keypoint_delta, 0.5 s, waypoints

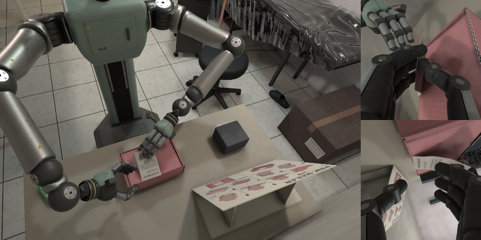R -115 758 278, 63 63 46, -39 -25 89, 40, tips 0 -29 145, 23 28 146, 0 28 146, -23 27 146. L -78 773 395, -58 22 -79, -18 90 39, 0, tips 0 5 144, 23 -1 144, 0 -8 147, -23 -5 146. Base. Camera 898, 6 81 58, 100 -7 0

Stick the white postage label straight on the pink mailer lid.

R500500500502501497498499505t500500500i500500500m500500500r500501500 L502491497493519515498516505t500492496i500500500m500515493r500501500 B500500500
